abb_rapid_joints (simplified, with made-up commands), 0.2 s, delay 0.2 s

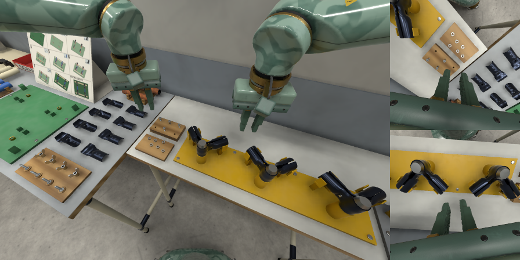R joints 134 34 -115 117 -93 89 -126, 427 -139 162, 0 -1 -100, 13 99 -1, 20. L joints 130 30 -116 100 -94 91 -137, 503 142 165, 3 0 -100, -14 99 0, 20. Torso joints 269. Base. Head 0 50. Camera 172 0 450, 64 0 -77, 0 -100 0
T_ROB_R: MoveAbsJ [134.0,34.5,-115.5,116.7,-93.4,89.0,-126.1], v10, fine, tool0;
T_ROB_R: g_MoveTo 19.5;
T_ROB_L: MoveAbsJ [130.2,30.4,-115.8,100.0,-94.5,91.0,-137.4], v10, fine, tool0;
T_ROB_L: g_MoveTo 19.7;
Set_torso [269.4];
Set_base [0.0,0.0,0.0];
Set_head [0.1,49.9];

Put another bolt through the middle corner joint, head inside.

T_ROB_L: MoveAbsJ [125.1,26.6,-116.9,90.2,-95.0,89.2,-142.1], v200, fine, tool0;
Set_base [-0.1,0.0,0.0];
